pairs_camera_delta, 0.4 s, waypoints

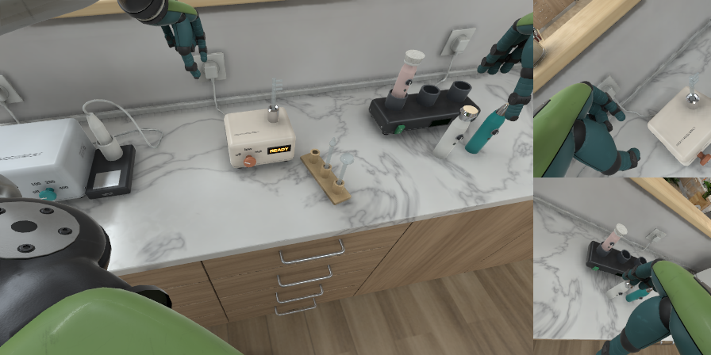R 348 -135 425, 0 62 78, 18 -77 61, 96, tips 15 -12 123, 21 106 124, 4 106 125, -13 107 122, -28 104 102. L -132 -226 561, 18 62 77, -12 79 -60, 27, tips 15 -17 124, 15 -73 125, 6 -44 75, -10 -40 67, -21 -39 59. Camera 1445, 0 -62 -78

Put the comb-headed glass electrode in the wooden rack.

R: position x=+0 y=+0 z=+0 | L: position x=+57 y=-14 z=+17 rotation rx=-1.1 ry=+7.6 rz=-11.3 grip=-15 thumb thumb_x=+1 thumb_y=-11 thumb_z=-1 index index_x=+1 index_y=+14 index_z=-2 middle middle_x=+0 middle_y=+0 middle_z=-1 ring ring_x=+0 ring_y=+0 ring_z=+0 little little_x=+0 little_y=+0 little_z=+0
